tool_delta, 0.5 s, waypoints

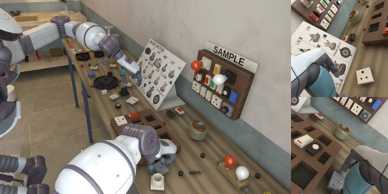R 82 656 535, -1 100 1, 84 0 55, 26, tips 21 26 153, 22 90 155, 9 54 93. L -53 584 1055, 5 97 23, -98 0 21, 34, tips 21 -20 154, 21 -96 155, 9 -54 93. Camera 686, 2 54 84, 100 -4 0

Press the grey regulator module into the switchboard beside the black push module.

R504498473500500500483t501514497i502485497m500499493 L481510505501499504501t500500500i500500500m500500499
